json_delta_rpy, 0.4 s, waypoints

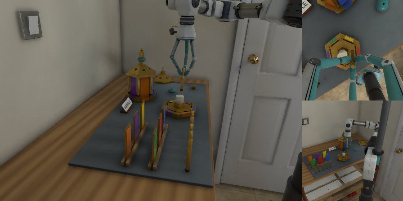R 349 -464 178, 0 1 -100, -96 26 0, 7, tips 0 -10 199, 9 5 199, -9 5 199. Base. Camera 915 326 441, -42 -82 -38, -89 45 2

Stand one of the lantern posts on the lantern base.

{"arm": {"position": {"x": -6.8, "y": -15.2, "z": -37.8}, "rotation": {"roll": -0.7, "pitch": 0.0, "yaw": 0.0}, "grip": 0.00, "thumb": {"thumb_x": 0.0, "thumb_y": 9.0, "thumb_z": -3.0}, "index": {"index_x": -12.4, "index_y": -7.4, "index_z": -5.4}, "middle": {"middle_x": 13.2, "middle_y": -7.8, "middle_z": -5.5}}, "base": {"forward": 0.0, "left": -0.1, "turn_left": 0.0}}
